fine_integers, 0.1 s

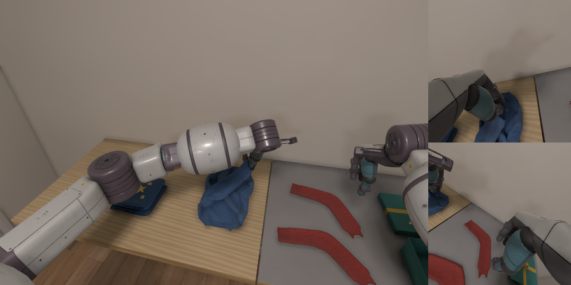R 896 -451 223, -1 1 -100, 98 19 0, 44, tips 21 26 153, 30 90 154, 6 90 154. L 955 -99 149, 8 6 -100, -78 -62 -10, 0, tips 19 -55 151, 30 -67 154, 6 -67 154. Camera 226 -302 752, 75 37 -56, 42 -91 -4
89553,-45134,22324,-19947,-24153,-18,4353,2146,2614,15308,3026,8988,15428,569,9028,15433,95472,-9916,14940,-27496,13219,-624,0,1920,-5457,15063,3021,-6747,15427,625,-6692,15358

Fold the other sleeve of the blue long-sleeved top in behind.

89530,-45145,22341,-19945,-24151,-30,4381,2178,2649,15311,3023,8996,15425,573,9007,15428,95892,-11889,12413,-27789,12231,-732,0,2591,-8438,13576,2926,-4418,14321,683,-5633,14816
